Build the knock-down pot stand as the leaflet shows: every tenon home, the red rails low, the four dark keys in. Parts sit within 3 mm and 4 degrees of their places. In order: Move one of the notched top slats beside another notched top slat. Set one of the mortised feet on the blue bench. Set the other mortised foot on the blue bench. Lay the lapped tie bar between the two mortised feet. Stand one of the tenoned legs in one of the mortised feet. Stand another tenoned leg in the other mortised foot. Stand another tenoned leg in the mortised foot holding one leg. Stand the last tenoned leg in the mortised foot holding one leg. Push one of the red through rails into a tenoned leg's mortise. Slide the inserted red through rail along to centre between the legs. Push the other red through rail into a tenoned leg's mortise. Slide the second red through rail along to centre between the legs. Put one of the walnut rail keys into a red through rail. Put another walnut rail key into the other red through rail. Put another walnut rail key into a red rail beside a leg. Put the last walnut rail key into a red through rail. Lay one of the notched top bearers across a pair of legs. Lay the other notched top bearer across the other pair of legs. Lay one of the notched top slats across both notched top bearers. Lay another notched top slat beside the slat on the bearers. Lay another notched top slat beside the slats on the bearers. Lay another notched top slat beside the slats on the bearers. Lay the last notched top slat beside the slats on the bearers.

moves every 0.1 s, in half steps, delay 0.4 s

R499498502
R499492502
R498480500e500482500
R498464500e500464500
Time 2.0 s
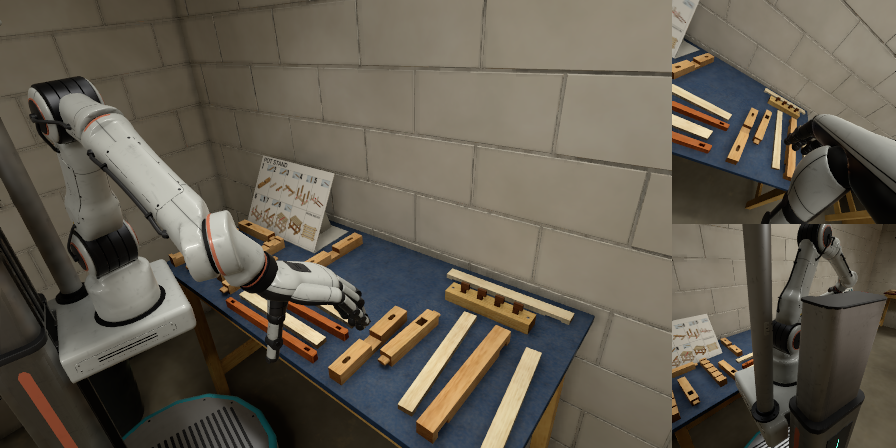C528 R480630391500600501583500556136t521485675i530648677m506649678r482650673l460647646e383527430

R498452500e500456500
R499450502e499458502
R499452502e499458502
R499466502e501460498
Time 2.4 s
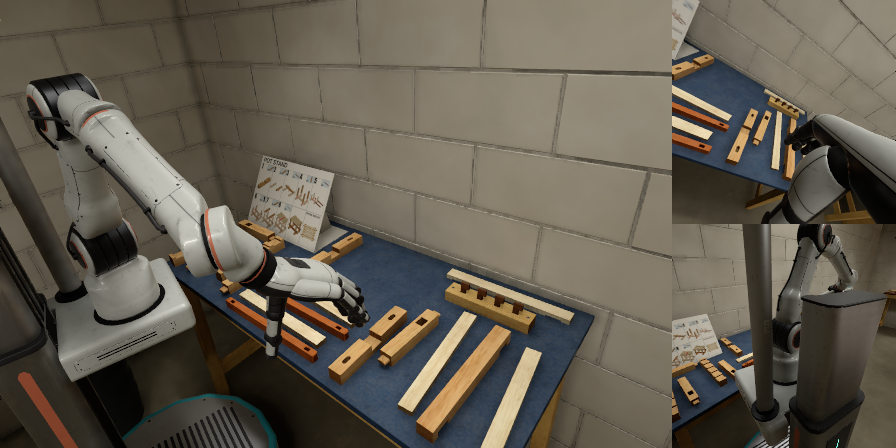C528 R480627391500600501583500556136t521485675i530648677m506649678r482650673l460647646e382525430

Re503474497
hold
hold
hold
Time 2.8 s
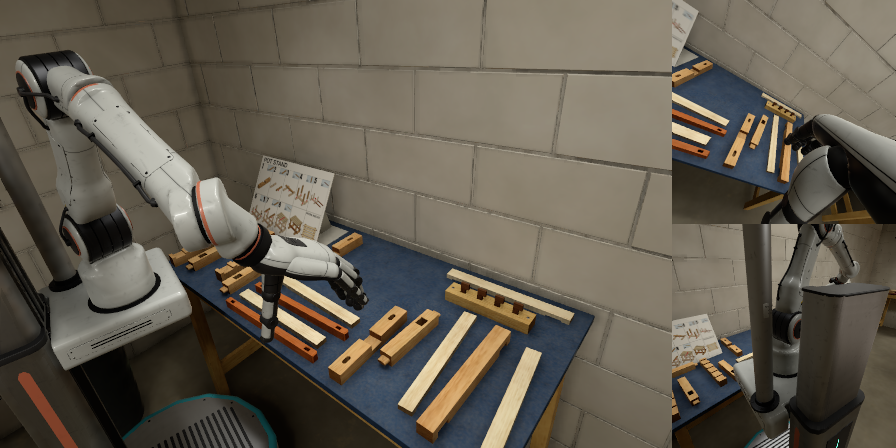C528 R479617391500600501583500556136t521485675i530648677m506649678r482650673l460647646e382516431

hold
hold
Rr500499500
Ri502500500m501500500r500474501l501492504
Ri503500500m502500500r501432485l504456509
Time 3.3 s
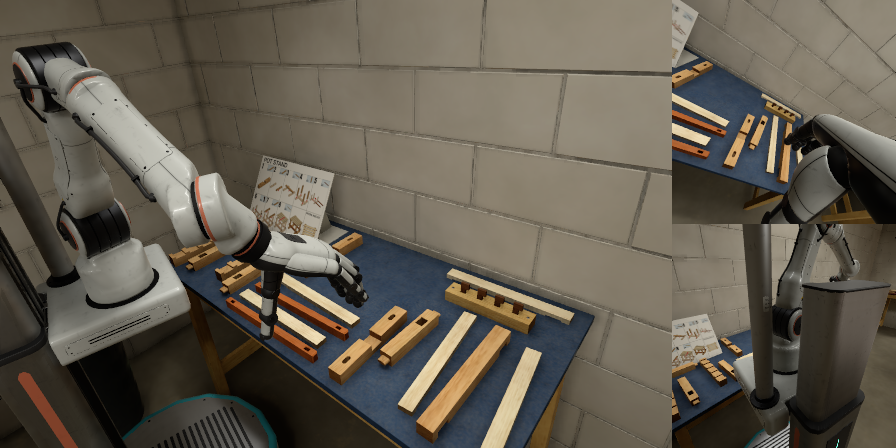C528 R479616391500600501583500556136t521485675i530648677m506649678r482650673l460647646e383513430

Ri503500500m503500500r503414443l509416484
Rr503442428l509421443
Rr503479448l507459436
Rr501498481l501494462
Rl500503486
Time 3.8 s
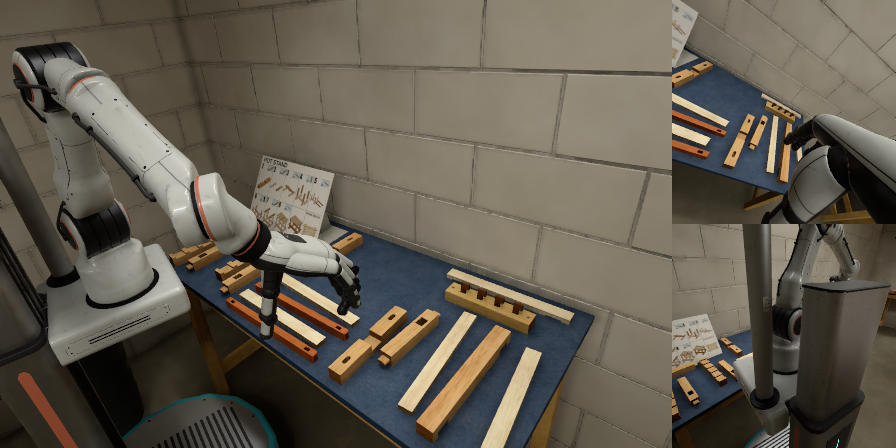C528 R479616391500600501583500556136t521484675i532648677m507649678r483596665l462615655e382513430

R500498502t500502501i500495501m500498500r500501493l500502494
R502498510499508504500t500507501i500489501m500492500l500501496
R507500519497516507500t500513501i500486500m500488500
R511502530498522511500t500514501i500489500m500488500r500500499
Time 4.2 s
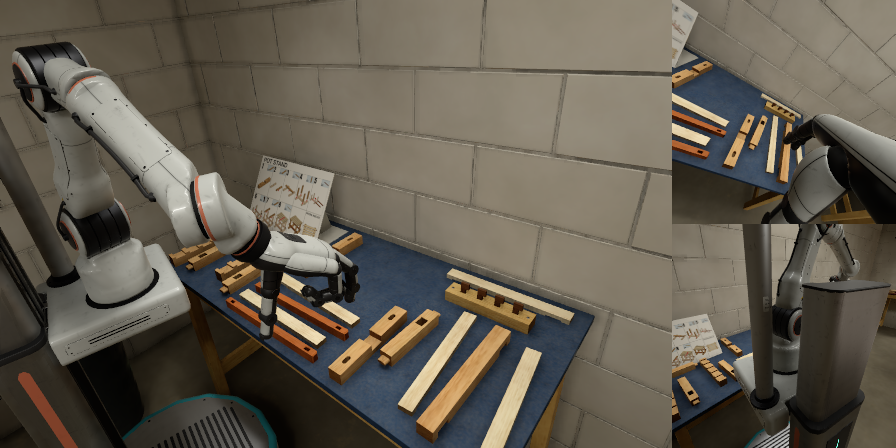C528 R479616391500600501583500556136t521484675i533648677m509649678r486556600l470554590e382513430

R515504536497528513500i501489500m500488500
R515504540497532513500i501487500m500488500
R514506542496532511500t500500498i500488500m500488500
R514506542496532509500t500501498i500488500m500488500
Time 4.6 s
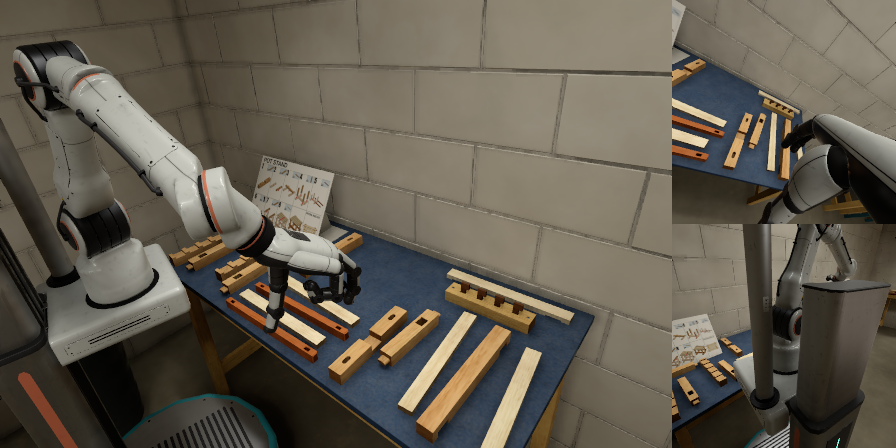C528 R480617394496600500587504549122t521493676i533634678m509639678r486557594l470555585e382512432

R512506542496532509500t500508499i500488500m500488500
R512508540496532507500t500511500i500488500m500488500
R512508540496532507500t500512500i500488500m500488500
R508510541497530507500t500512500i500495500m500488500
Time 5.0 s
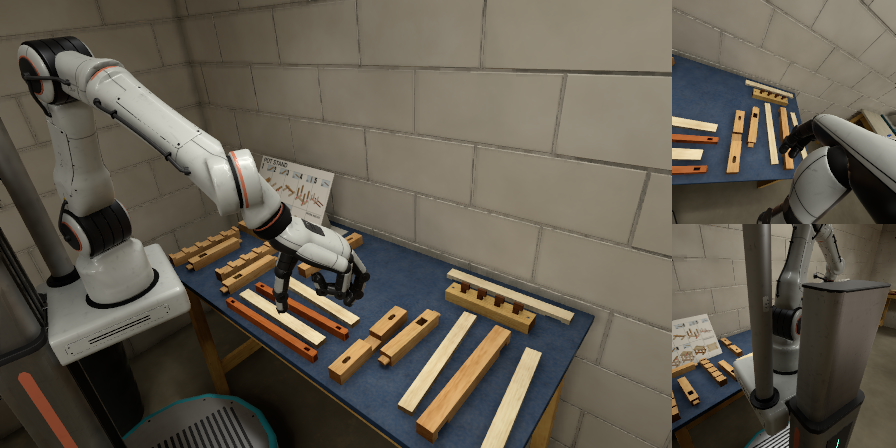C528 R483618402485599501595514527100t522501677i534619678m509624678r486557594l470555585e381511437

R507510539497530505500t500511500i500496500m500495500
R507510537497530503500t500511500i500498500m500495500
R505512540497530503500t500511500
R505512540499530504500t500502500i500498500
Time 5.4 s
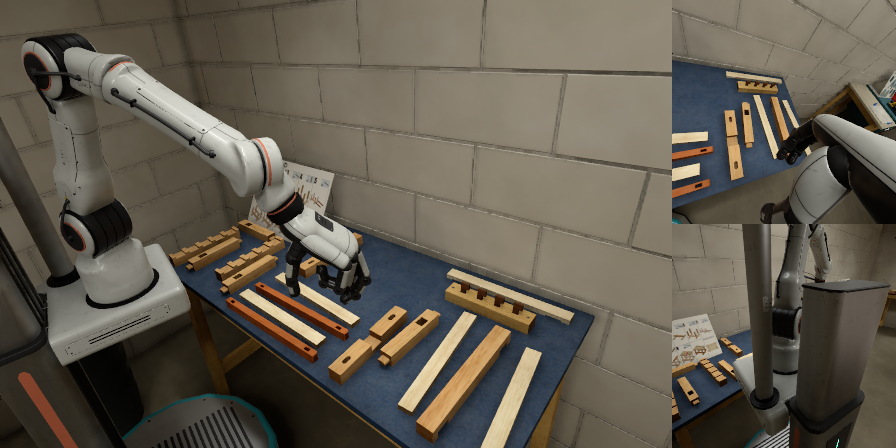C528 R486621411479598503598521502071t522514677i534604678m509608678r486557594l470555585e381510441

R503514538499528504500t500512498i499493499m500493498r500500497l500500497
R501516539499530504500t500503500i499500500m501500500r499500500l501500500
R501516541497532503500t500508499i500498499m500498499r500500499l501500500
R500516543497532503500t500499501i501504501m500504501r500500502
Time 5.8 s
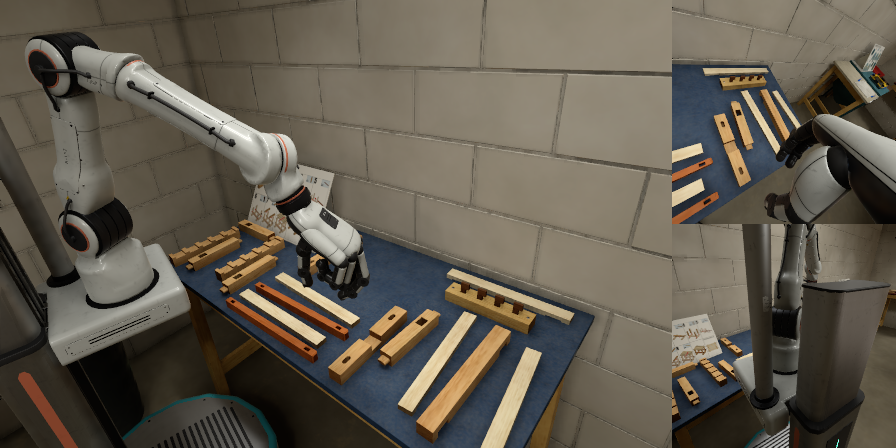C528 R487623419476597506595524479052t522528677i534601678m509601678r486557594l470555585e380509445

R498518546499532504500i501502500r500500501
R496522546497534505500
R496524546497536503500i500501500
R495524548497536503500
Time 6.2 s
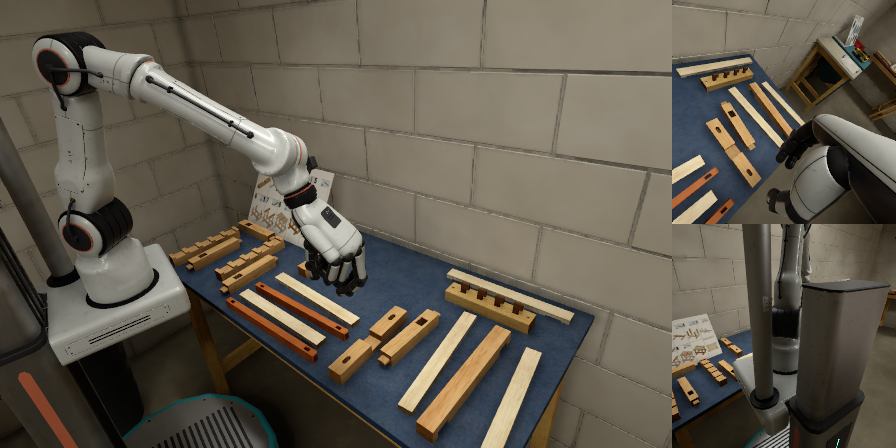C528 R488627428476596511586527457043t522534676i533598677m509599677r486557593l470555584e381509448

R494522546495534503500
R493524547494534501500
R491526547494536501500
R489524548494536501500
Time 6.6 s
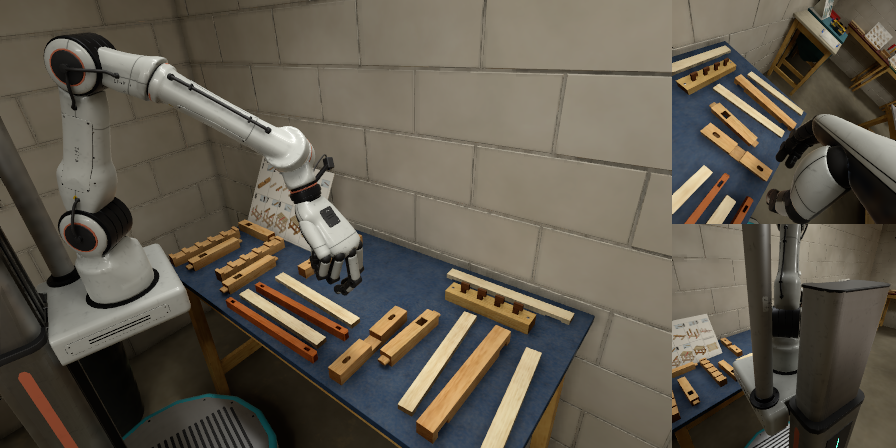C528 R487632438477596515571528436048t522532677i534601678m509601678r486557594l470555584e384510451

R489524548494536501500
R487526548494536501500
R485528549494536501500
R484526547494534501500
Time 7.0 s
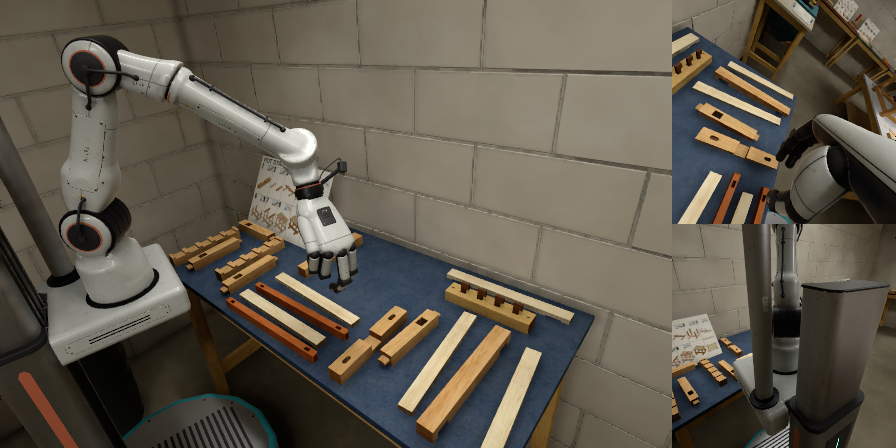C528 R486637448480597517551525418048t522532677i534601678m509601678r486557594l470555584e389512455

R484526547494534501500
R483528549494536499500
R481528550494534499500
R480528548496534499500
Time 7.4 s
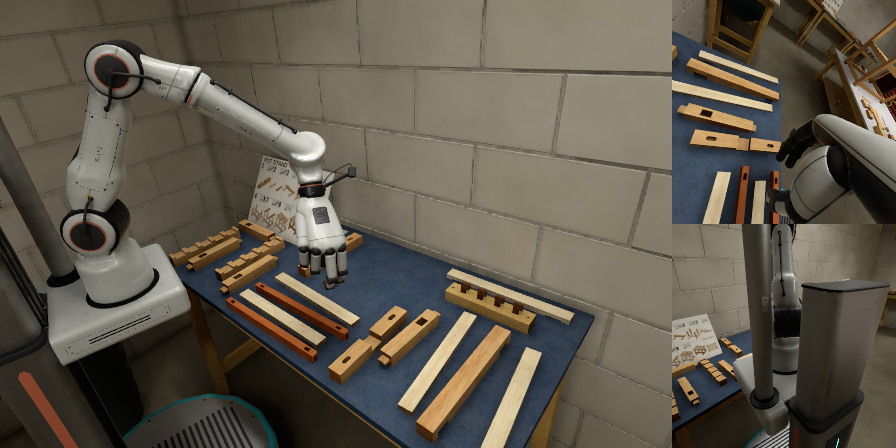C528 R483643459485597517526520406048t522532677i534601678m509601678r486557594l470555584e395515460

R478528548496536501500
R478528548494534501500
R478528548494534499500
R478528548494536499500
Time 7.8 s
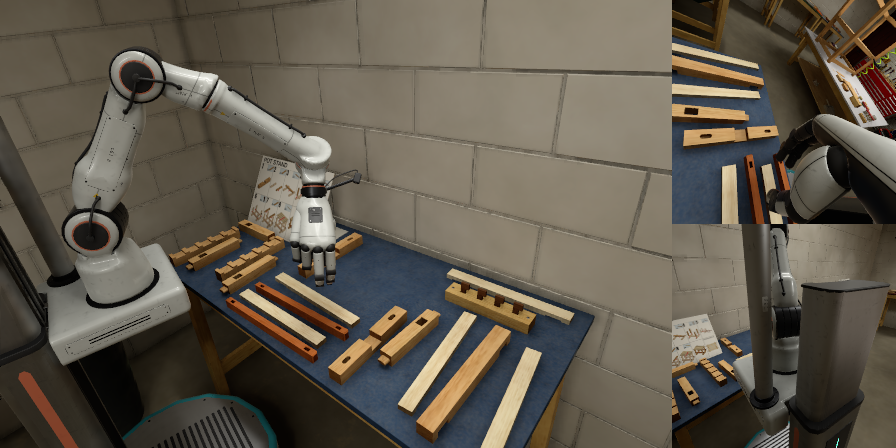C528 R480649469490598514500514401048t522532677i534601678m509601678r486557594l470555584e401519467

R478528548494536499500
R478530548494534499500
R478530546495534497500
R478530546495534497500
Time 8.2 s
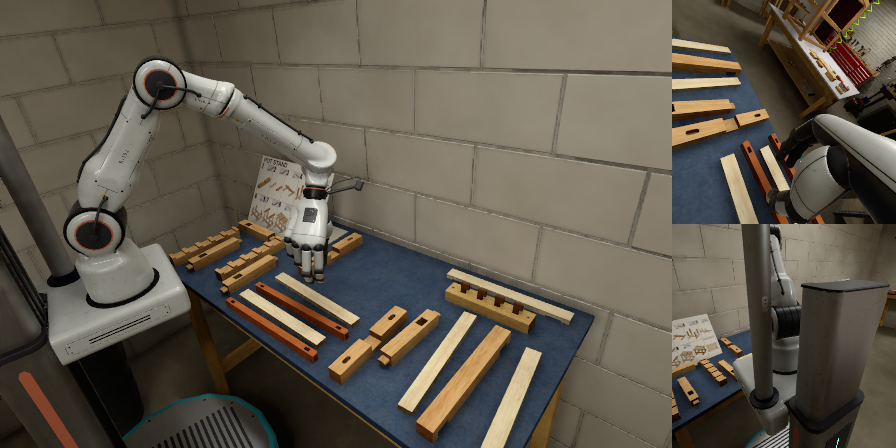C528 R476656480494599511473509404048t522532677i534601678m509601678r486557594l470555584e407525474

R478532544494532499500
R481534540494528499500
R484536535496526499500
R488540526498520499500
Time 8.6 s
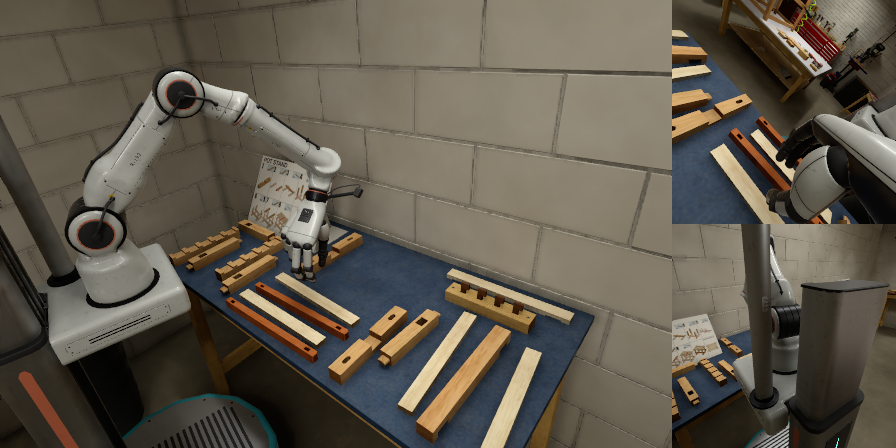C528 R471663490499600505448504414048t522532677i534601678m509601678r486557594l470555584e412531481

R492548516500512500500
R496548507502506500500
R498540500
R500522498
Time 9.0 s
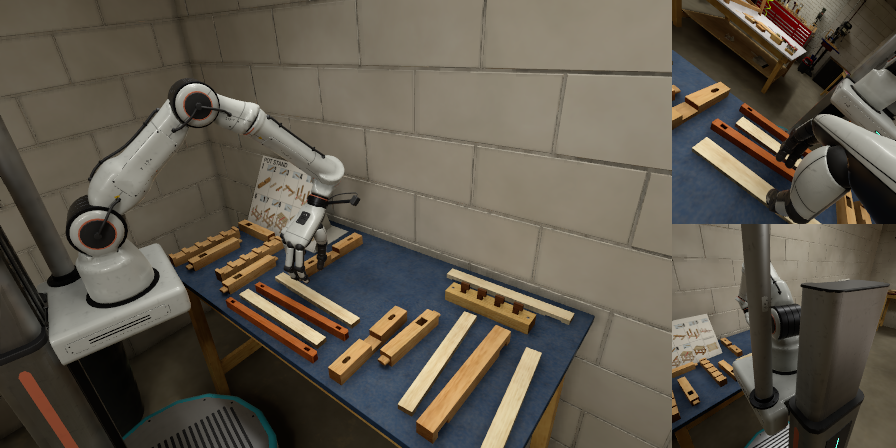C528 R467670499500600500431500427048t522532677i534601678m509601678r486557594l470555584e417539487

hold
R500498498
hold
hold
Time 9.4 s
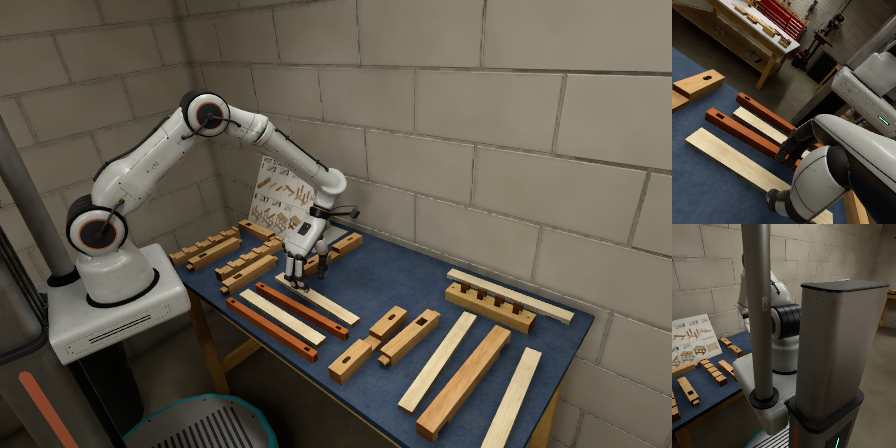C528 R467680500500600499428499430048t522532677i534601678m509601678r486557594l470555584e421546490

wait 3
R500496498
hold
R498498499
hold
R498508499
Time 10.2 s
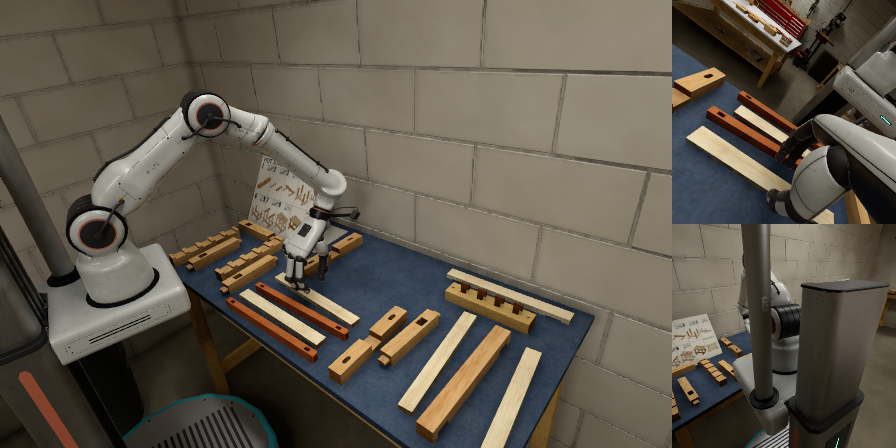C528 R467681500500600500428500430048t522532677i534601678m509601678r486557594l470555584e421546490

R498526499
R498540499500500502500
R498542499
R500534498
